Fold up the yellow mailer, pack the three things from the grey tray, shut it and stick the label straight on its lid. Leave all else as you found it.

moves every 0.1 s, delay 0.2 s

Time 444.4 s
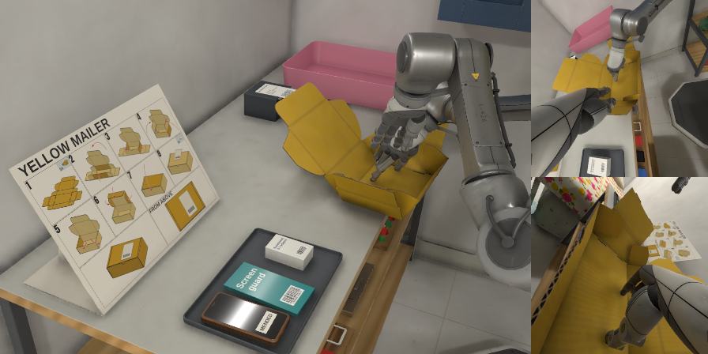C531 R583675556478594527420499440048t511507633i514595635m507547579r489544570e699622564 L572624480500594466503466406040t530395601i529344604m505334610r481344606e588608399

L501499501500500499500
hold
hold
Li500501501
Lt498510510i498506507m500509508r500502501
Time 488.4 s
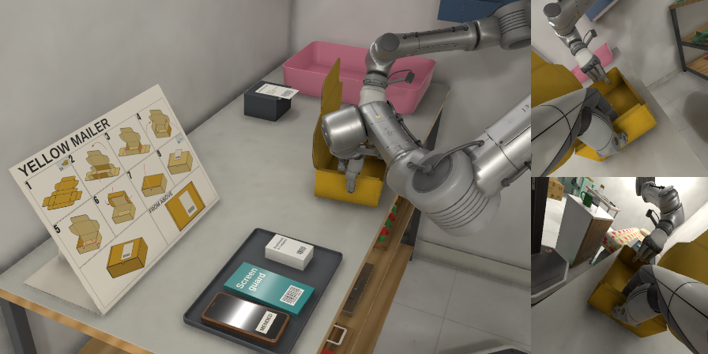C531 R575667581497600494471493405000t518545634i517567634m507550567r489547560e663592601 L556667526502600505470505405000t517459632i519439634m507451568r489454561e574602419

Rt498514495 L500499499t499477490
Rt498514494 Lt499477490i504526487
Rt498514494 Lt499477490
Rt498514495 L500502499t498481493i503522490
Rt497514495 L500506499501499500500t497484494i503519492
Rt497514495 L500510499502499500500t497487495i503517493
Rt497514494 L500513498t496488496i502515494
Rt497514495 L500517498t496489496i502513494
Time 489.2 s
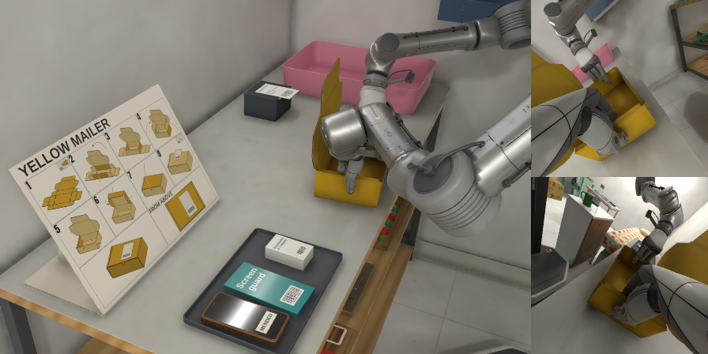C531 R575667581497600494471493405000t518545634i517567634m507550567r489547560e663592601 L556668526502600507471508405000t517460632i519440634m507451567r489454561e574603419

Rt497514495 L500520498t501488496i501511495
Rt497514495 L500520497t501487496i502509497
Rt497514494 Lt501486496
Rt497514494 L500513496t501486496
Rt497514494 L500506495t501486496
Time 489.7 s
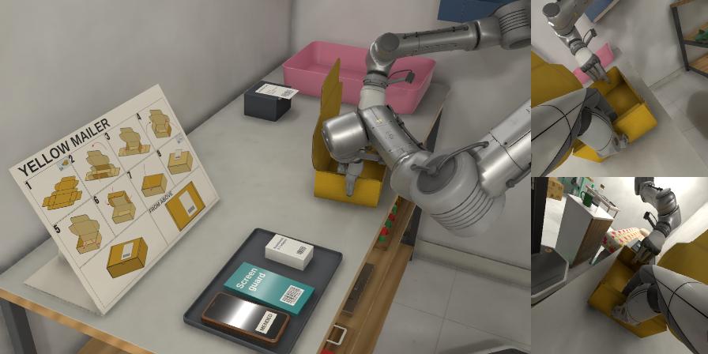C531 R575667581497600494471493405000t518545634i517567634m507550567r489547560e662592600 L556669527500600508471507405000t516463633i519443633m507451564r489454561e575603420

Rt497514495 L500502496t501487496i501507497
Rt497514495 L500500497t501488496
Rt497514495 L500500497t501487496i501511496
Rt497514495 Lt501487496
Rt497514495 Lt500488497
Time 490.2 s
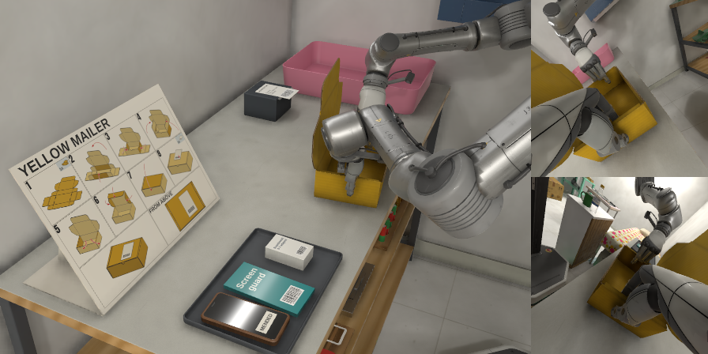C531 R575667581497600494471493405000t518545634i517567634m507550567r489547560e663592601 L556668526501600507471507405000t517461633i518440634m507451567r489454561e574603419

Rt497514495 Lt501488496i502512495
Rt497513495 Lt501488496i502513495
R502502500t499506498i501497499m500500501 L500501498t501487496
R502499500500500499500t500499500i500501500 Lt500488496
R502497499 Lt500488496
Rt500499500 Lt500487496
Rt500499500i500499500m500500499 Lt500487496
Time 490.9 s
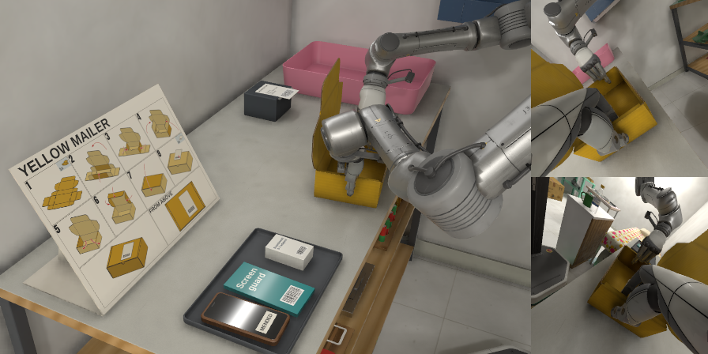C531 R575667581498600494471494405000t517544634i517569634m507550568r489547560e663592601 L556668526502600507471507405000t517461634i518441634m507451567r489454561e574603419

Ri500500499m500499500r500500501 Lt500487496
Rt500499500i500500499 Lt500487496
Ri500499500m500500501 Lt500487496
Lt500487495
R500499499 Lt500487495
Ri500499500 Lt499487495
Rt499497500i500502500 Lt499487496
Lt499487496
Rt500498500 Lt499487496
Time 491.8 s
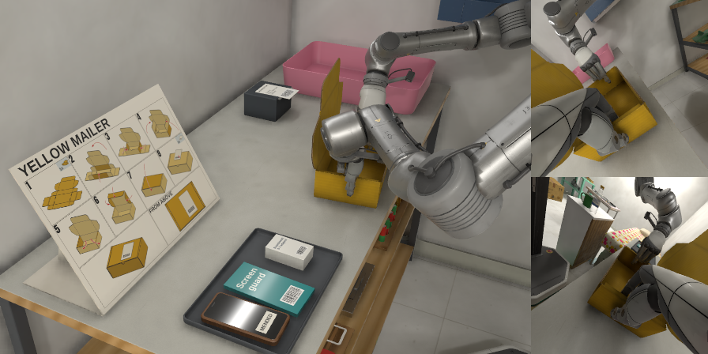C531 R575667581498600494471493405003t517541634i517571634m507550568r489547561e663592601 L556668526502600507471507405000t517461634i518441634m507451567r489454561e574603419

Rt500496500i500502500m500498504r500498504 Lt499487496
Rt499493500i500502501m500499506r500497507 Lt499487496
Rt499492500i499502501m500500506r500497507 Lt499487496
Ri499500501m500500504 Lt499487495
Ri500498500m500500504r500500502 Lt499487495
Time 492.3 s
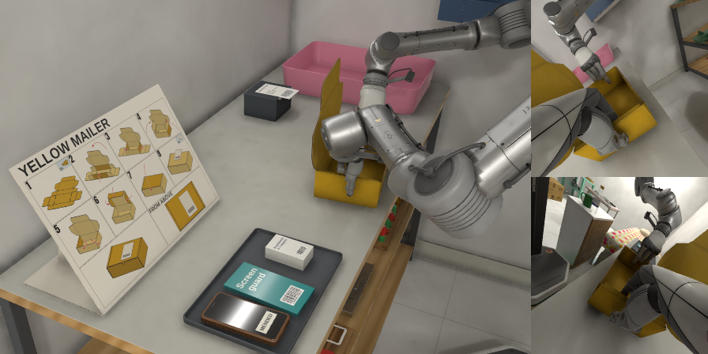C531 R575666581498600494471493405012t516533634i517574635m507549574r489544568e663592601 L556668526502600507471507405000t517461634i518441634m507451567r489454561e574603419

Rt500501500i500499500m500499508r500500503 Lt499487496
R499501498501500499500t501504500i500497500m500499506 Lt499487496
R496501495i500495500 Lt499487496
R495502494t501504500i500495500 Lt498487496
R497502496501500500500t500503500i500495500 Lt498487496
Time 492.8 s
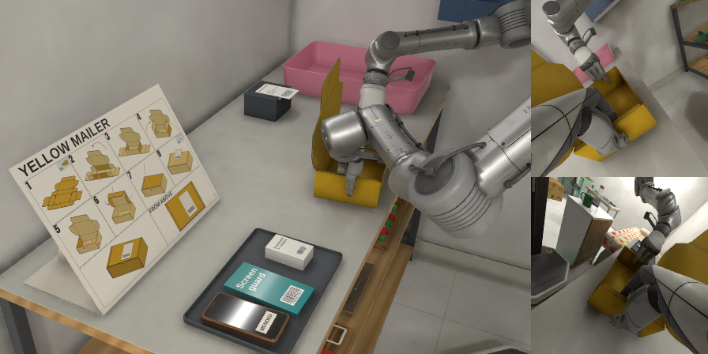C531 R574666580498600494471494405006t516536634i517570636m507546578r489543572e662592601 L556668526502600507471507405000t517461634i518441634m507451567r489454561e574603419

Rt500503500i500495500 Lt498487496
Rt500503500i500494500 Lt498487495
Rt501503500i501494500 Lt498487495
Rt501504500i501494500 Lt498487495
Rt500506498i501493497m499501502r500500499 Lt498487496
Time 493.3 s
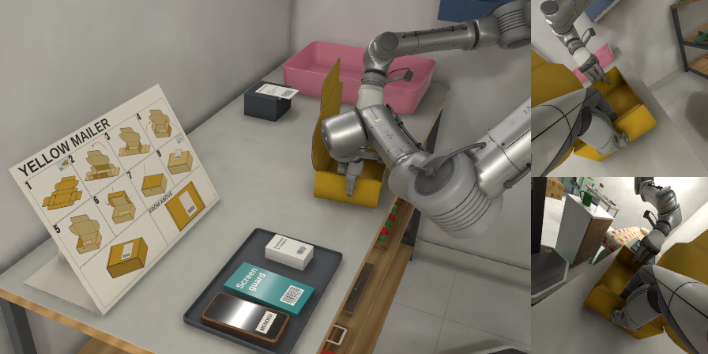C531 R574666580498600495471494405000t517539634i517563636m507546578r489543572e662592601 L556668526502600507471507405000t517461634i518441634m507451567r489454561e574603419

Rt502517493i503481492m500501499r500500497 Lt498487496
Rt503528487i505471486m500500497 Lt498487496
Rt503530486i506470485m500500497r500500497 Lt498487496
Rt504530486m500500497r500500497 Lt498487496
R502503499t502525489i504475488m500500497r500500497 Lt498487496
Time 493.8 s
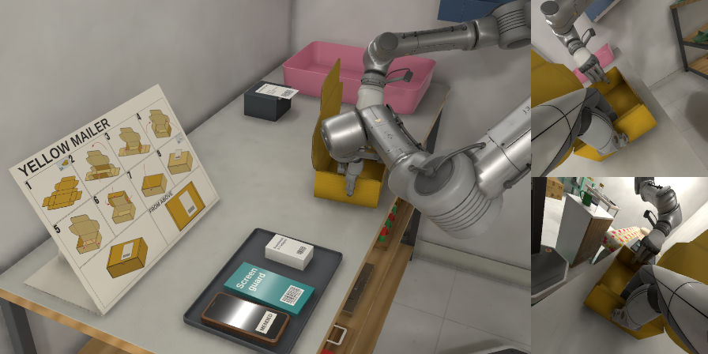C531 R574666580498600495470495405000t517541634i518560635m507547575r489544568e662592601 L556668526502600507471507405000t517461634i518441634m507451567r489454561e574603419

R502507500499500500500t502522491i504478490m500500497r500500497 Lt497487496i502513495
R502512500498500500500t502519492i504480491m500500497r500501497 Lt497487496
R502515499t502517493i503481492m500500497r500501497 Lt497487496
R502517498t501516494i498482492m500501497r500501497 Lt497487496
R503518500t501517494i493485493m500501499 Lt497488495
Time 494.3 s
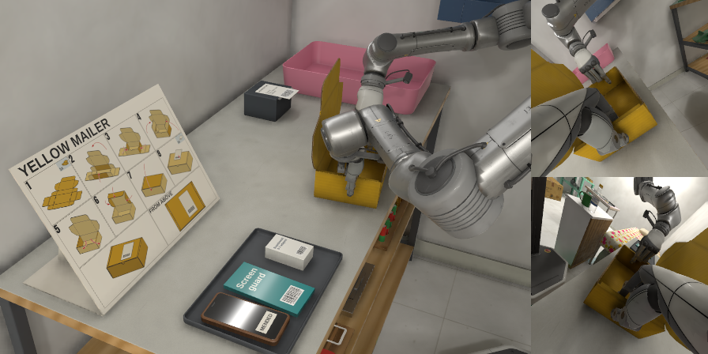C531 R573668580497600493470493405000t517540633i527560635m507548569r489544563e661592600 L556668526502600507471507405000t517461634i518441634m507451567r489454561e574603419

R503517500t501517495r500501498 Lt497488495
R504516501t502517495i502486495 Lt497488495i503514494
R504511502t502518494i502487495r500502499 Lt497488496
R504502502t502518494 Lt497488496
R504498502t502518494i502488495 Lt497488496
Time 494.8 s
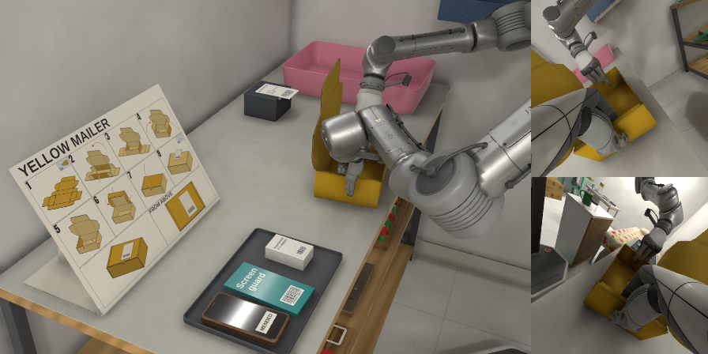C531 R573669579498600494471494405000t516538634i518558634m507550566r489546560e660593599 L556668526502600507471507405000t517461633i519441634m507451567r489454561e574603419

R503496501t501517495 Lt496487496i501513495
R503496500t501516495 Lt497487496
Rt501516495 Lt497487496
Rt501516495 Lt496488496
Rt501516495 Lt497488496
